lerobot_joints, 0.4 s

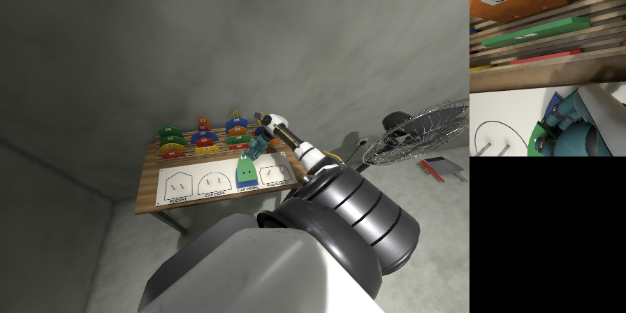R joints 5 45 81 83 -84 65, 388 -362 80, -8 95 -30, 35 -26 -90, 0, tips 16 40 123, 21 54 126, 4 53 124, -12 51 121, -27 51 108. Torso joints 427. Base. Head -37 55. Camera 50 -49 727, 46 -34 -82, -60 -80 0
{"j1.pos": 5.0, "j2.pos": 45.3, "j3.pos": 81.2, "j4.pos": 83.2, "j5.pos": -83.9, "j6.pos": 64.6, "grip.pos": 0, "thumb_x.pos": 16.3, "thumb_y.pos": 40.1, "thumb_z.pos": 123.3, "index_x.pos": 21.5, "index_y.pos": 53.8, "index_z.pos": 125.7, "middle_x.pos": 3.6, "middle_y.pos": 52.7, "middle_z.pos": 124.3, "ring_x.pos": -12.4, "ring_y.pos": 51.4, "ring_z.pos": 121.4, "little_x.pos": -26.8, "little_y.pos": 51.4, "little_z.pos": 108.4, "t1.pos": 426.9, "forward.pos": 0.0, "left.pos": 0.0, "turn_left.pos": 0.0, "pan.pos": -36.9, "tilt.pos": 54.6}

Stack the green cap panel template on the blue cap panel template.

{"j1.pos": 6.1, "j2.pos": 43.4, "j3.pos": 77.9, "j4.pos": 82.0, "j5.pos": -84.1, "j6.pos": 62.1, "grip.pos": 0, "thumb_x.pos": 17.5, "thumb_y.pos": 77.3, "thumb_z.pos": 101.3, "index_x.pos": 18.3, "index_y.pos": 27.0, "index_z.pos": 110.7, "middle_x.pos": 4.6, "middle_y.pos": 43.7, "middle_z.pos": 119.3, "ring_x.pos": -12.0, "ring_y.pos": 47.7, "ring_z.pos": 119.4, "little_x.pos": -26.7, "little_y.pos": 51.3, "little_z.pos": 108.3, "t1.pos": 426.9, "forward.pos": 0.1, "left.pos": 0.0, "turn_left.pos": 0.0, "pan.pos": -36.9, "tilt.pos": 54.6}
